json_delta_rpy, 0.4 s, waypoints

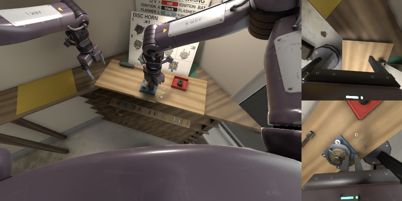R 509 -53 78, 0 0 -100, -86 -52 0, 15. L 625 248 114, 0 0 -100, 92 -40 0, 110. Base. Camera 124 -5 590, 50 -5 -86, -9 -100 0

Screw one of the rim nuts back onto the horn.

{"right": {"position": {"x": -0.2, "y": -0.1, "z": 0.0}, "rotation": {"roll": -0.2, "pitch": -0.2, "yaw": 49.6}}, "left": {"position": {"x": 0.2, "y": -0.2, "z": -0.1}, "rotation": {"roll": 0.1, "pitch": 0.0, "yaw": 0.0}}}
